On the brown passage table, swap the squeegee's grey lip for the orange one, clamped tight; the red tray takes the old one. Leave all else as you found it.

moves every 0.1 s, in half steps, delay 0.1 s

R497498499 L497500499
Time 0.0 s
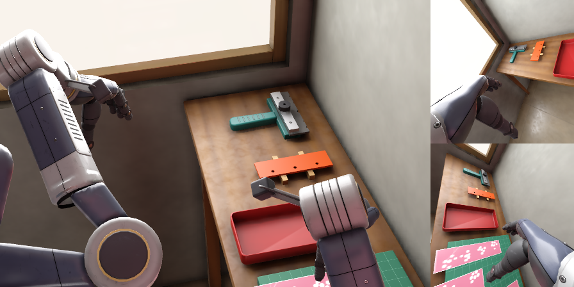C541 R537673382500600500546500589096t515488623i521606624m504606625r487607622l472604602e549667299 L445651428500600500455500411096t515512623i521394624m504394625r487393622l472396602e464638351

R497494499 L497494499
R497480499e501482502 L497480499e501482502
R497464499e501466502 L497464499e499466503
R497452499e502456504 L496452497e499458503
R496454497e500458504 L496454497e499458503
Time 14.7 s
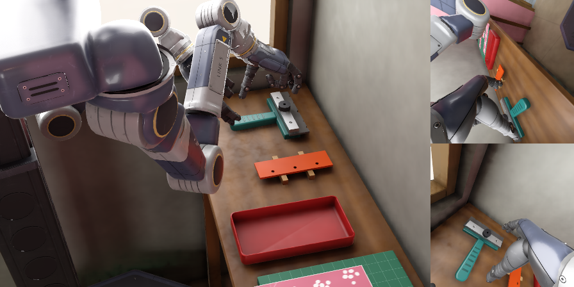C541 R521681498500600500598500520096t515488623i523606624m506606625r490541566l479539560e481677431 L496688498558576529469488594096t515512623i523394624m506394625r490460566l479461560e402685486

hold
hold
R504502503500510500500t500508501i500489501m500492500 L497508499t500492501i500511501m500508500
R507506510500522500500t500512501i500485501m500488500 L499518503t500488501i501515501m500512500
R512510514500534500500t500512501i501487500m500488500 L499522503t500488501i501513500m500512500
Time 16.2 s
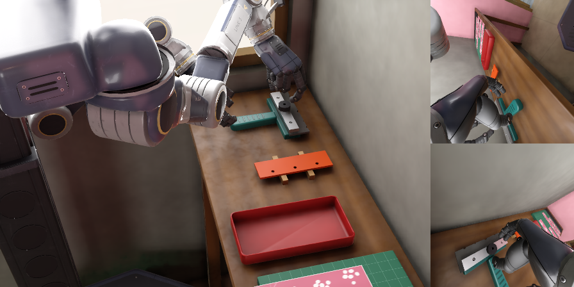C541 R531689508500600500573500432043t515518624i524575625m506577625r490540566l479539559e484656455 L496695499558576528470488595051t515485624i524419625m506419625r490460566l479461559e398684485

Rm500501500
Rl500500501
Rr500501500
hold
L499500498
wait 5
L500498496
hold
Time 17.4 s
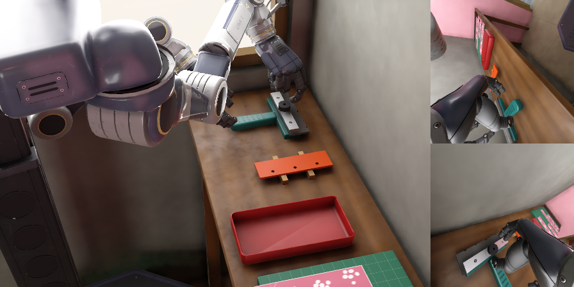C541 R532690509500600500571500430047t515516624i524578625m506577625r490540566l479539560e484654456 L496695499558576528470488595057t515490624i524417625m506417625r490460566l479461559e398684485

L501498497
hold
hold
R505512497 L513510503
R513526498 L526522507
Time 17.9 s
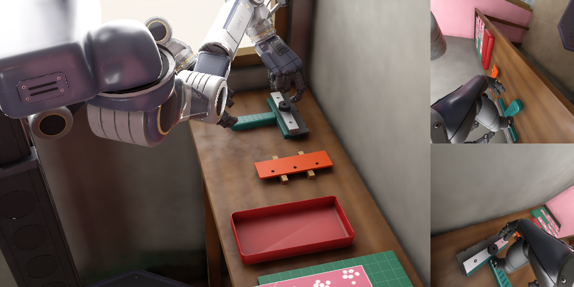C541 R532690509500600500571500430047t515516624i524578625m506577625r490540566l479539560e484654456 L497695499558576528470488595057t515490624i524417625m506417625r490460566l479461559e398684486

R512530496 L530526511
R507528496 L530526510502502499500
R503526496 L524524508
R499520498 L517522507
R498510496 L514518506
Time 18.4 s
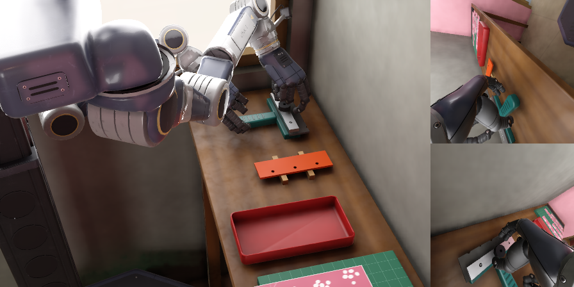C541 R534698509500600500571500430047t515516624i524578625m506577625r490540566l479539560e485655455 L505702502559576528471487595057t515490624i524417625m506417625r490460566l479461559e404686487

L513516504
R499498498 L508510503
hold
hold
hold
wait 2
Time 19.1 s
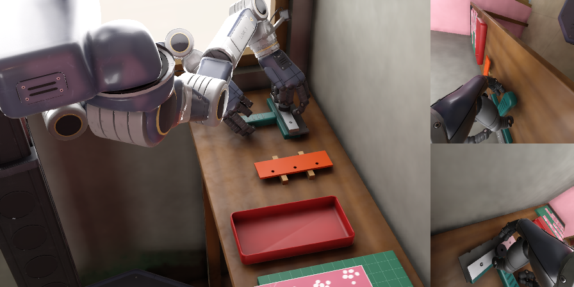C541 R534699509500600500571500430047t515516624i524578625m506577625r490540566l479539560e485655455 L507705503559576528471488595057t515490624i523418625m506417625r490460566l479461559e406686488

R499478498 L490490494i501499500
R499458498 L479478490
R499452498 L470462484500500500500
R498458496 L463454480
R498476496 L469460482i500501500
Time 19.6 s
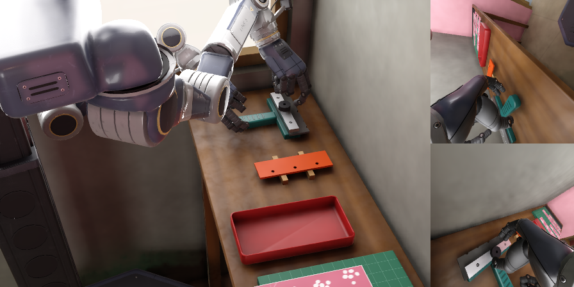C541 R534692509500600500571500430047t515516624i524578625m506577625r490540566l479539560e485654456 L503700501559576528471488595057t515490624i524417625m506417625r490460566l479461559e403686487

R500492496 L478472488
L490486494
hold
L498498496
L498498496
hold
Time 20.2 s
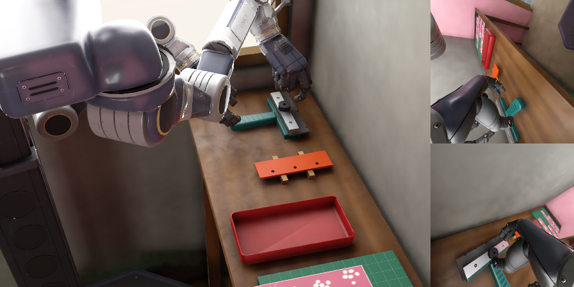C541 R534689509500600500571500430047t515516624i524578625m506577625r490540566l479539560e485653456 L498694499559576528471488595057t515490624i524417625m506417625r490460566l479461559e401685486

hold
R493514499 L506514504
R487528502 L513528509500498500500
R487530502 L514530511
R491528500 L514526511500498500500
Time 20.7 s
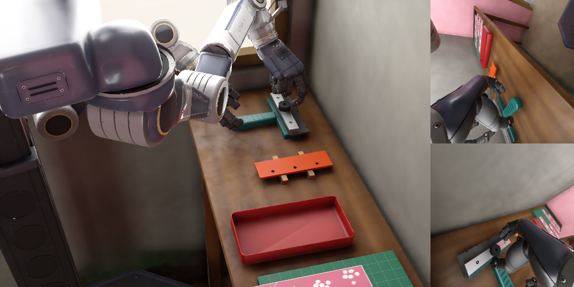C541 R533693509500600500571500430047t515516624i524578625m506577625r490540566l479539560e484654456 L500698500559576528470488595057t515490624i524417625m506417625r490460566l479461559e401685486

R495526498 L515522508
R498522496 L514520506
R498512496 L513518504
L511516504
L505510502
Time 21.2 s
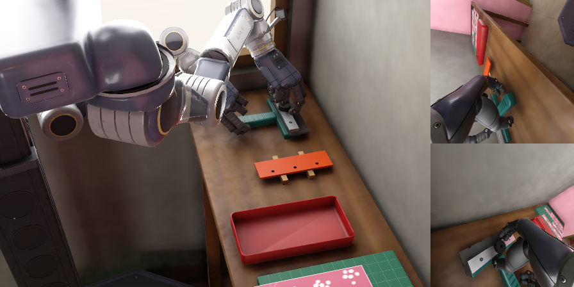C541 R532699509500600500571500430047t515516624i524578625m506577625r490540566l479539560e484656455 L504704503558576528469488594057t515490624i524417625m506417625r490460566l479461559e403685487

L502502499
Li500499500
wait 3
Lt500495500i500504500m500504500
Lt500487500i500512500m500512500
Lm500512500
